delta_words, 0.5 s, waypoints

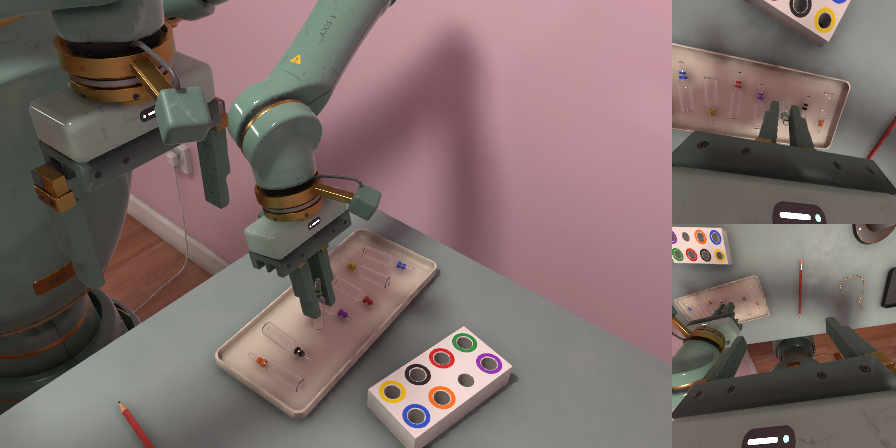R -134 295 359, 0 100 0, -62 0 -78, 110. L -16 500 480, 20 97 -17, -63 -1 -78, 15. Camera 561, 1 63 78, 100 -1 0

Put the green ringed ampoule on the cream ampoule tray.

R right 0 L down 13 close 2
